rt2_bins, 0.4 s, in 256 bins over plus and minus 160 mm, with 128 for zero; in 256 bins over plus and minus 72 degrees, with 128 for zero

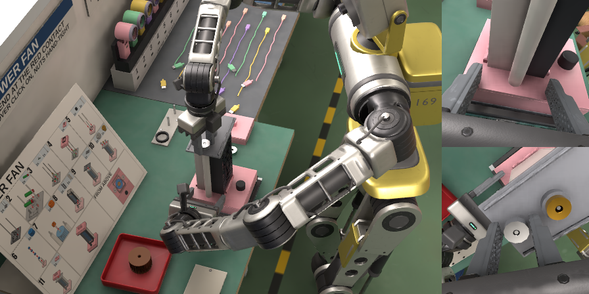R 421 51 240, 0 0 -100, -70 -72 0, 32. L 427 63 60, -35 -85 -41, -92 38 0, 73. Base. Camera 413 1163 1459, -2 -67 -74, -100 7 -4

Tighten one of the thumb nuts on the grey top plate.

0 128 128 128 128 128 206 181 128 128 128 128 128 128 87 128 128 128
